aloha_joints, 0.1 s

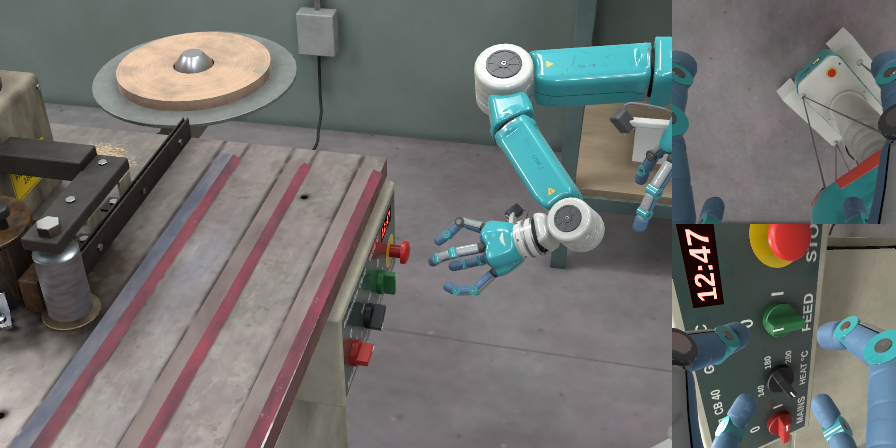R joints 83 60 -90 122 26 -110 -9, 532 -339 703, 64 -62 -46, 25 73 -63, 59, tips 0 -37 123, 36 0 123, 0 36 123, -36 0 123. L joints 133 33 -77 80 -57 98 -11, 419 -7 962, 0 0 -100, 0 -100 0, 126, tips 0 73 123, 73 0 123, 0 -73 123, -73 0 123. Torso joints 199. Camera 1239 634 1641, -38 -72 -58, -87 50 -5
[2.324, 0.580, -1.338, 1.400, -0.989, 1.717, -0.192, 1.00, 0.000, 0.073, 0.123, 0.073, 0.000, 0.123, 0.000, -0.073, 0.123, -0.073, 0.000, 0.123, 1.450, 1.051, -1.565, 2.128, 0.446, -1.914, -0.158, 0.47, 0.000, -0.037, 0.123, 0.036, 0.000, 0.123, 0.000, 0.036, 0.123, -0.036, 0.000, 0.123, 0.199]

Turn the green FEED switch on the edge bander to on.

[2.324, 0.580, -1.338, 1.401, -0.989, 1.717, -0.192, 1.00, 0.000, 0.073, 0.123, 0.073, 0.000, 0.123, 0.000, -0.073, 0.123, -0.073, 0.000, 0.123, 1.437, 1.031, -1.617, 2.089, 0.338, -1.924, -0.144, 0.48, 0.000, -0.037, 0.123, 0.037, 0.000, 0.123, 0.000, 0.037, 0.123, -0.037, 0.000, 0.123, 0.200]
